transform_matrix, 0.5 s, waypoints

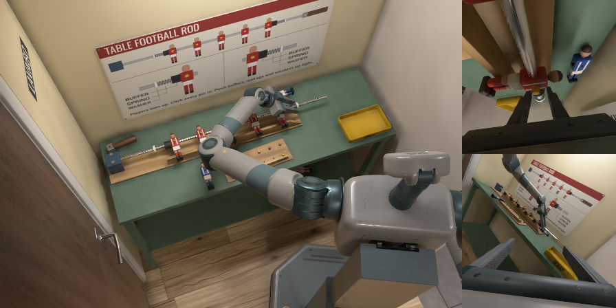R 345 -101 114, 60 79 -12, 73 -48 48, 128. L 677 262 67, 31 -67 -67, 91 42 0, 39. Base. Camera -482 414 1791, 46 5 -89, 10 -100 -1
right matrix: -0.320 0.734 0.599 0.345 0.374 -0.483 0.792 -0.101 0.870 0.478 -0.120 0.114; gripper: 0.128
left matrix: -0.279 0.907 0.314 0.677 0.607 0.420 -0.674 0.262 -0.744 0.002 -0.668 0.067; gripper: 0.039
base: 0.000 0.000 0.000

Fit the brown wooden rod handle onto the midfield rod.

left matrix: -0.236 0.921 0.310 0.670 0.638 0.387 -0.665 0.273 -0.733 0.040 -0.679 0.105
